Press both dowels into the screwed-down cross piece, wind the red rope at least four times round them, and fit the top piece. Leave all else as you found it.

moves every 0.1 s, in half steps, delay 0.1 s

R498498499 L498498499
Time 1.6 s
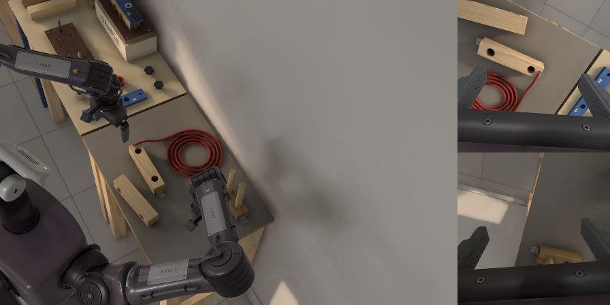C557 R519861415500600500422500562110e522761346 L439844488500600500422500562110e366757479

B504498499
B513492498
B523485496
B529481495
B527481494
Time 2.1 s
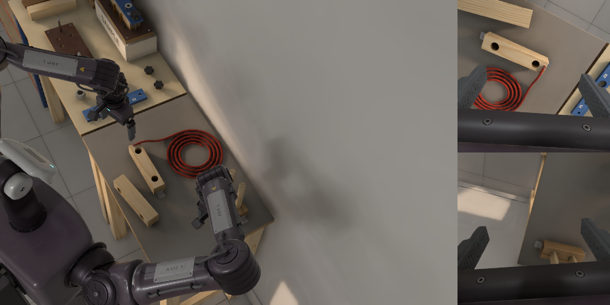C557 R528860417500600500422500563110e531761349 L449844492500600500422500563110e378757483

B519487496
B508495498
hold
L476494495
R492496500
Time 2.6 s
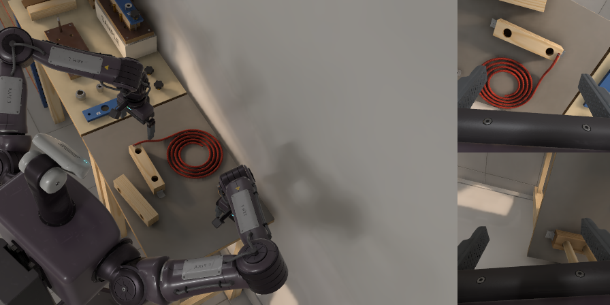C557 R534860417500600500423500564110e537760348 L455843492500600500423500564110e383756485

hold
hold
hold
hold
hold
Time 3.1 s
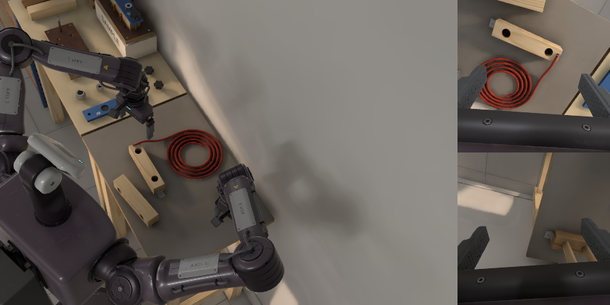C557 R536861418499600500423500564110e537761349 L457844493499600500423500564110e384757485

hold
R497506497507496504497 L495512495500524500500
R501518496514494509492 L499526494499550502495
R502524493521492511500 L500534490499566502500
R502522493528490512488 L498534484499576502492e518498498
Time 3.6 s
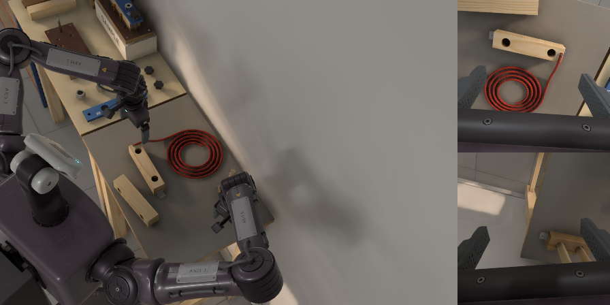C557 R535864417494599510421489560102e539765341 L456849492499600499448500585109e385757485

R501520494531492511500 L493536481499580502500e520496497
R500516498535492508494 L494534483496582501497e519506504
R500512502536494504500 L492536485496582501500e515520511
R505510505535496500494 L493536487496582501497e513526513
R510506506534498496500 L492536485496582501500e511526512
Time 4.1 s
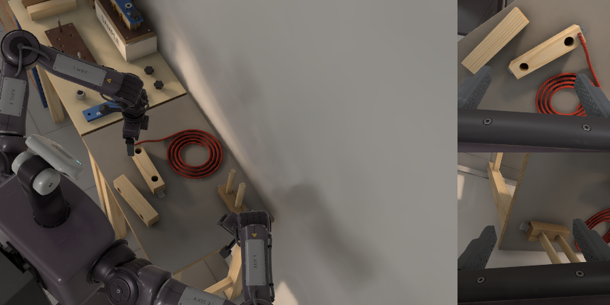C557 R536869417486591540418467547085e538782318 L455859487496600498524503597096e389760487

R516502506535502492494 L494534485496582499497e509526512
R519500504534504488500 L494532483496582499500
R523498503534504486492 L492532483496582499497e511522510
R529498501531508482500 L492532483496582499500e511524510
R534500498528512481492 L492530485496582499497e512516505
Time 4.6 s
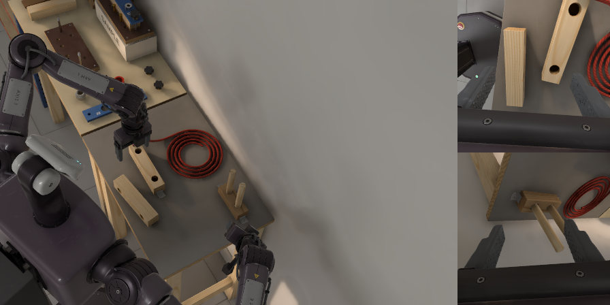C557 R543870419498574567415463538071e527804300 L454869483494600498586506551090e391766489

R538502495524514478500 L492530485495582497500e510518506
R543506490519516475489 L492530483495582497497e506526509
R548516484512518472500 L494528485495582497500
R549528480503520470488 L494526485495582497497e511514504
R540544480493518473500 L494526483497582497500e508520506
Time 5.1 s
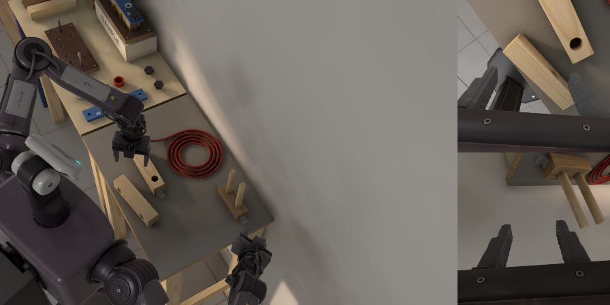C557 R557874416526561575414478547040e515816292 L453877479495600497596505474081e393771491

R527558483485512479491 L494526483497580497497e508524506
R509556494482504486500e549466533 L495522487497574497500e505518505
R496550501482498492500e550470537 L495520489497568497500e510506500
R489542505482494494495e530502530 L495520487497570497497
R483534506485492495500 L494522485497576497500e509514502
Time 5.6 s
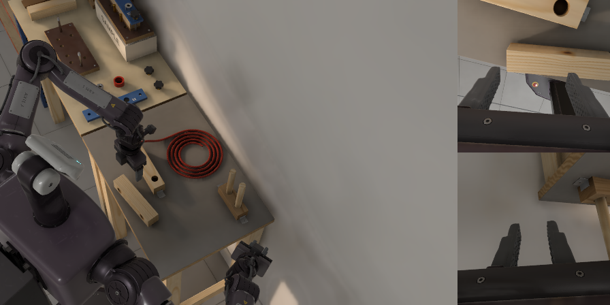C557 R560889415536568564414497551026e524812299 L452884475496600498555501417075e395774492

R481522507489492498500 L494522483497582497497e507518504
R486508503494494501500 L492520485497582497500e509512502
R494500499 L494520485499582496497e509512502
L496522484499582496500e505526505
L497520486499582496497e501524506
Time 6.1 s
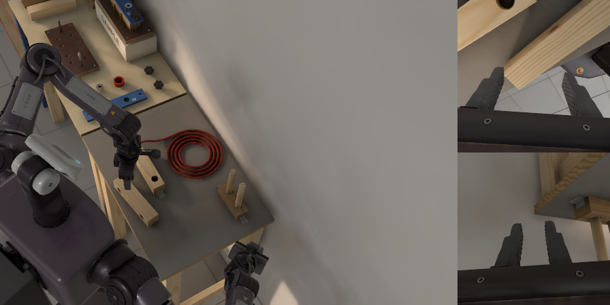C557 R558892415533571562412500547026e524816301 L452890470497600499479499402069e396779493

L495518489499580496500
L495516489501572496500e501518504
L495512489501560498500e499528504
L496508493500542498500e499518502
hold
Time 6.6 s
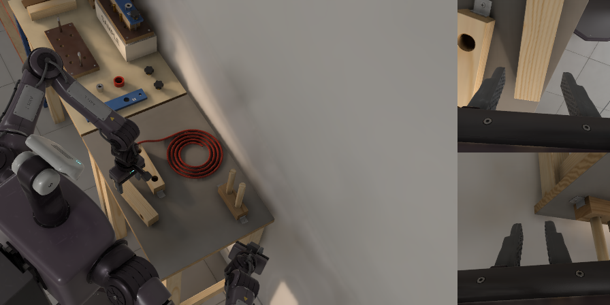C557 R558892416533571562412500547026e524816301 L451894467500600500426500432066e396783494

L498500500500504500497
L498498500500500500497
hold
hold
hold
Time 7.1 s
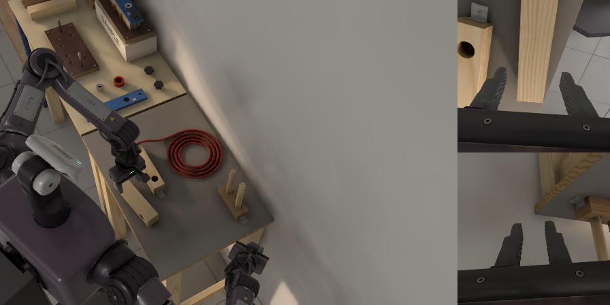C557 R558892416533571562412500547026e524816301 L452894468500600500425500433063e396783494

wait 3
R495496497 L496500499
hold
L496498499
hold
hold
L506522492
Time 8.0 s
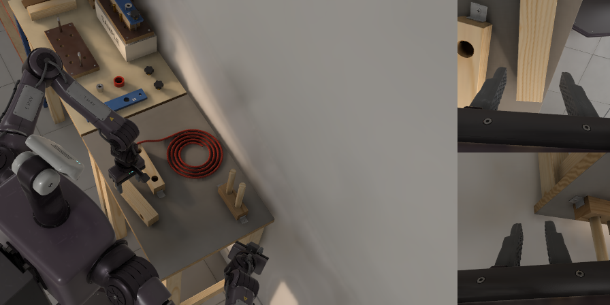C557 R557892415533571562412500547026e524816300 L451894467500600500425500433063e395783494

L514546482
L518564479e542558496
L518572481e534570498
L511566485e525560494
L505550488e521540493
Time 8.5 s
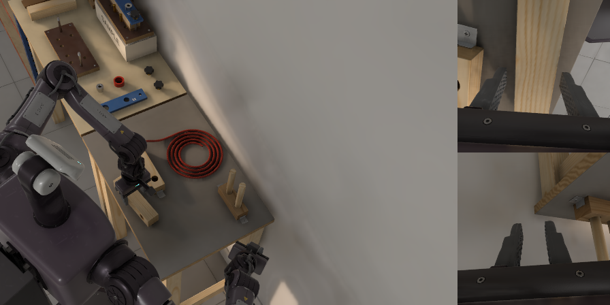C557 R558892415533571562412500547026e524816300 L456911463499600500425499433063e404797493

L501526494
hold
hold
L496498501502500500460
L498498500502500500460
L498500500500500500460
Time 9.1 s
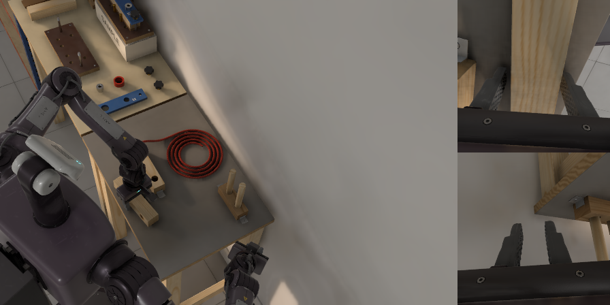C557 R557892415533571562412500547026e524816300 L456914462500600500425500433063e406799492

hold
L496498499500500500460
L498498499500500498490
L498498500500500498490
L498498500500500500490
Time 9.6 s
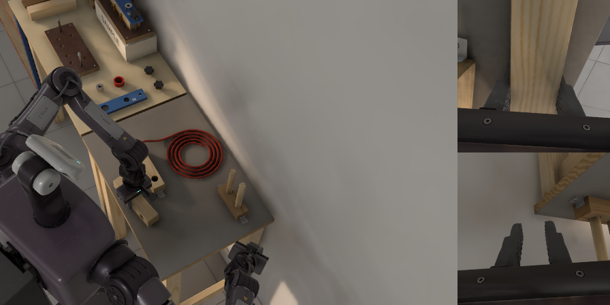C557 R557892415533571562412500547026e524816300 L457914462500600500425500433043e406800492

hold
hold
hold
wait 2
L502468493
L511440487
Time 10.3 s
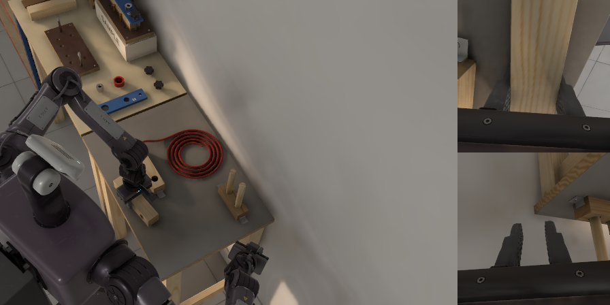C557 R557892415533571562412500547026e524816300 L456914462500600500425500433043e406798492

L532434470500504500500
L551444449500510500500
L567466435500514500500
L576490430500514500500
L577502428500514500500
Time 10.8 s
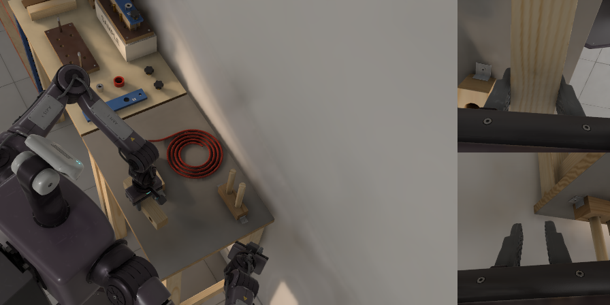C557 R557892415533571562412500547026e524816300 L470900450500600500420500439043e421794486

L574508431500514500500
L556532443500510498500
L540556460500506498500
R496496499 L522558478500504498500
L508544490
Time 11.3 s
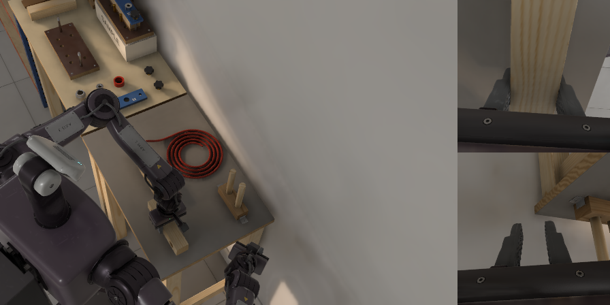C557 R557892415533571562412500547026e524816300 L487910434499600500415499447043e437803473

L501522498
hold
hold
hold
L496498501500500500521
hold
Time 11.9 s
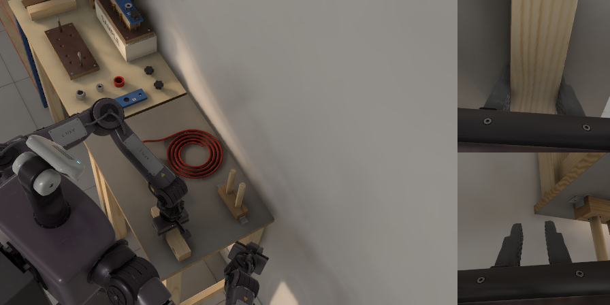C557 R557892415533571562412500547026e524815300 L488914434500600500415500448043e438805472

hold
L498498499
hold
hold
L498494500
L498470500
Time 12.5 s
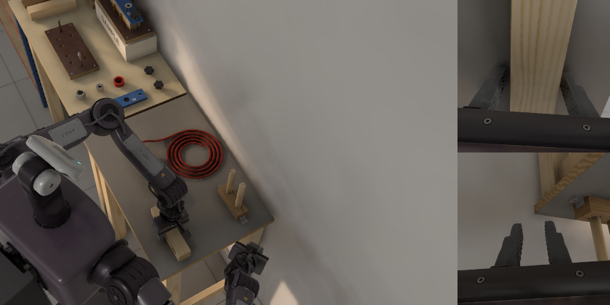C557 R557892415533571562412500547026e524815300 L488914434500600500415500448064e438805472

L496442501
L498418500500498498500
L505404503500496498500
L522404513497490497500e488444511
L536410522494482493500
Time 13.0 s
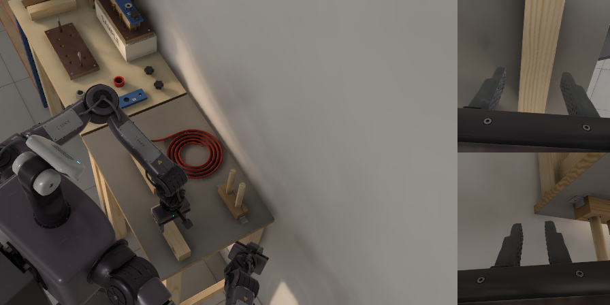C557 R557892415533571562412500547026e524815300 L491892435502600499417501444064e435792476

L547414526493476489500
L553416531491474488500
L555416532491472488500
L553420533493472487496
L552436537493472487500
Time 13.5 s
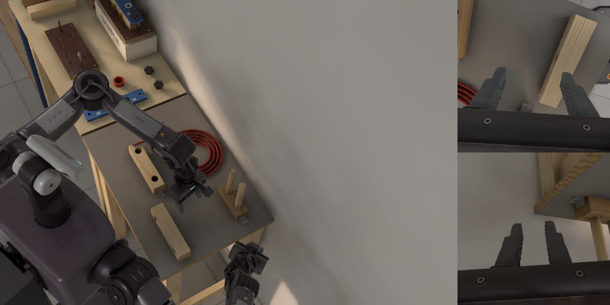C557 R557892415533571562412500547026e524815300 L506869444514599494434505425064e430783478

L552454545490470486492
L551472550490468484500
L549482552490468486488
L549484552490470486500
L547482550492470483496
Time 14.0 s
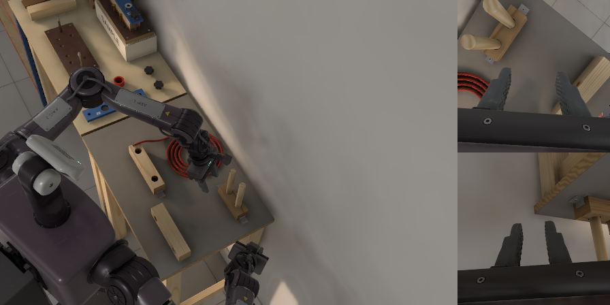C557 R557892415533571562412500547026e524815300 L521860458529595491460504408052e428784480

L547482550492470483500
L545484549490470486500
L536486541493476489500
L526490531496482491500
L512494516
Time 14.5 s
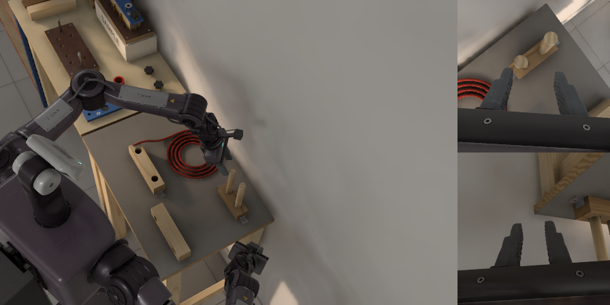C557 R557892415533571562412500547026e524815300 L533857470542590493484500401048e429787480

L501496504500496498497
hold
hold
hold
hold
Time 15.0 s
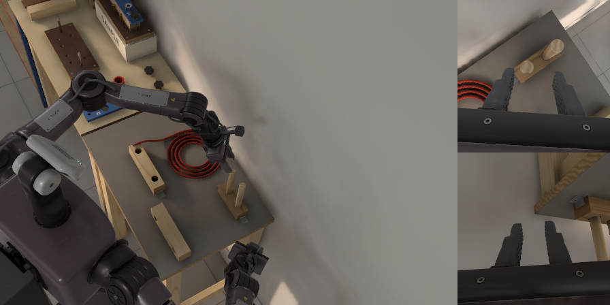C557 R557892415533571562412500547026e524815300 L533857470543590494486500401045e429787480

hold
L504518501
L515538503
L524556505500502500500
L524566507
L517570504
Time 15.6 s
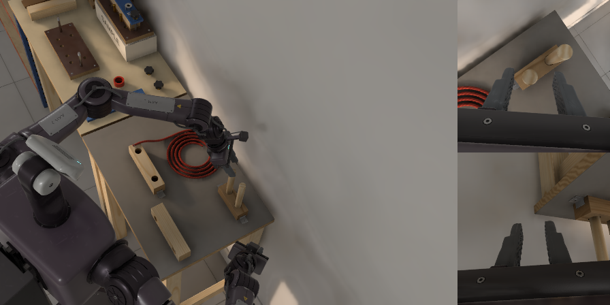C557 R557892415533571562412500547026e524815300 L539869472543590493485500401045e435793476

L509566502500500498500
L500556500
L496542501
L496522499
hold
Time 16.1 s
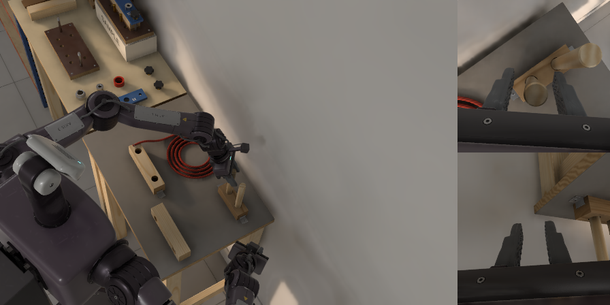C557 R557892415533571562412500547026e524815300 L540882472543590493485500401045e437801473

L496498499
L496498499500500500460
L496498499500500500460
L496498499500500500460
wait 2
L496498499500500500467
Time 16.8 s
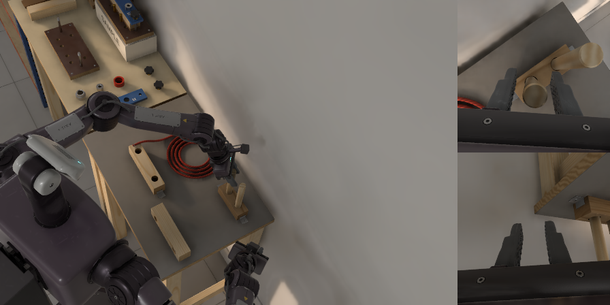C557 R557892415533571562412500547026e524815300 L540882472543590493485500401025e437801473

hold
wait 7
L494498499
hold
hold
hold
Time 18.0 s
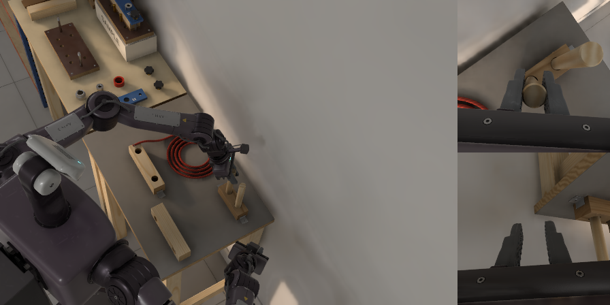C557 R557892415533571562412500547026e524815300 L540882472543590493485500401020e437801474

L496468499
L496436499
L492410500
L482406500500496500500
L448430508500488500500
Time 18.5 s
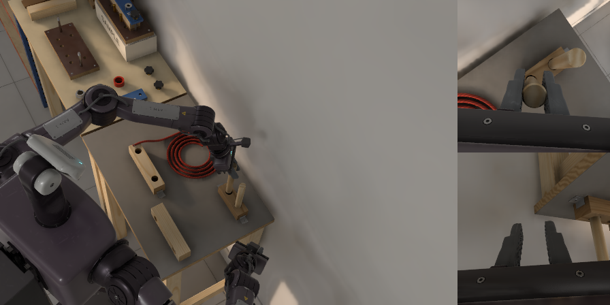C557 R557892415533571562412500547026e524815300 L539868472543590494485500401020e434792476

L414462512500480500500
L397488516500474498500
L391502518498472500500
L391506516498474500500
L395506515500474500500e419500530
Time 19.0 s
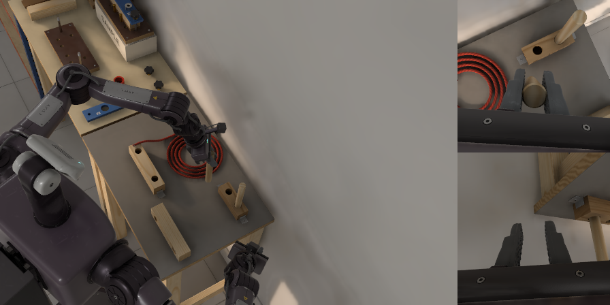C557 R557892416533571562412500547026e524815300 L515861476544590503507500400020e409791491

L395508515500474500500
L395510515500476502500
L395516515499484502500
L400522514498492500500
L416522512500496500500
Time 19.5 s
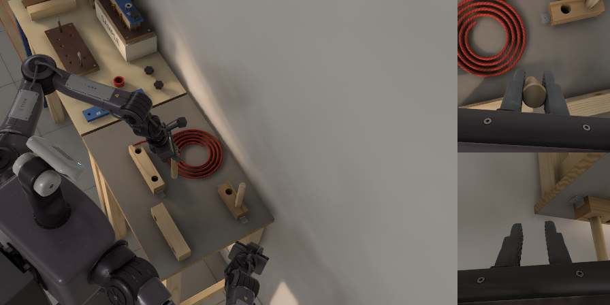C557 R557892415533571562412500547026e525815300 L486864480542590512527500404020e384793496

L438518507
L467510502
L490502500
hold
hold
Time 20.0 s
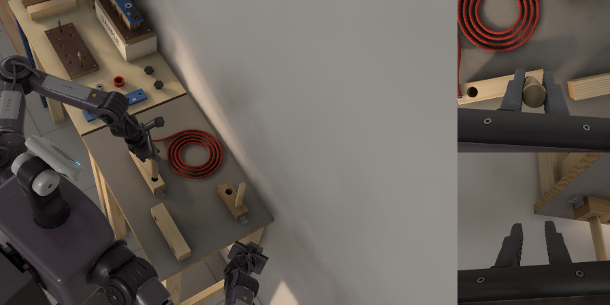C557 R557892415533571562412500547026e525815300 L475868482542590512528500404020e376795495

hold
hold
L494502501
L494506501
L494508501
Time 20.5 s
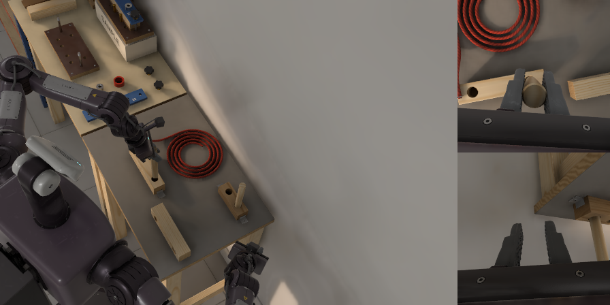C557 R557892415533571562412500547026e525815300 L475868482542590512528500404020e376795495

L494506501
L494510501
L496514501
L498514499
L498512499
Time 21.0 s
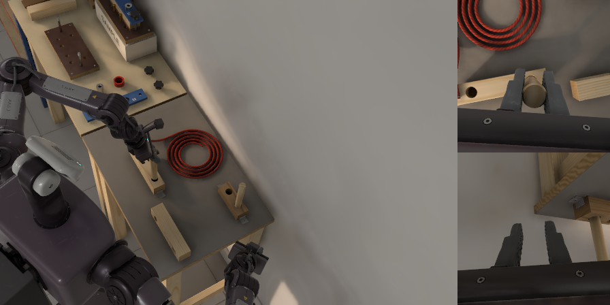C557 R557892415533571562412500547026e525815300 L475872482542590512528500404020e375797495

L498512500
L498514500
L496516499
L496518499
L496520499
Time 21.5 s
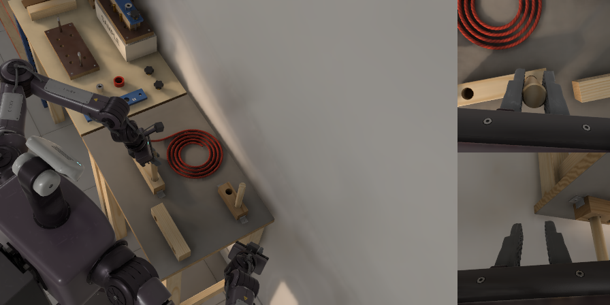C557 R557892415533571562412500547026e525815300 L475876482542590512528500404020e375799495

L496524501
L498526500
L498528500
L496532501
L496534501
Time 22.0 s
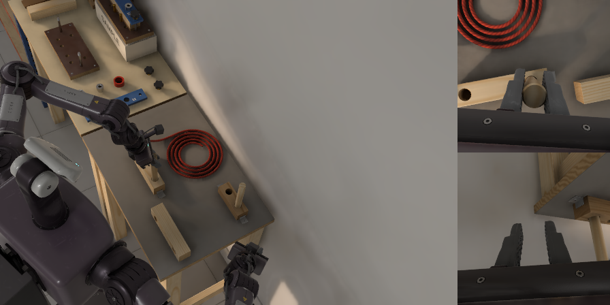C557 R557892415533571562412500547026e525816301 L475879482542590513528500404020e376800495

L496528501
hold
hold
L494516499
L494506499500500500526
L494504499
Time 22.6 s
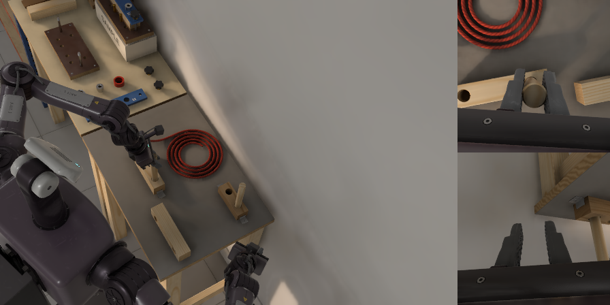C557 R558892415533571562412500547026e525816301 L475879482543590513528500404020e376800495

L494502499
hold
hold
hold
hold
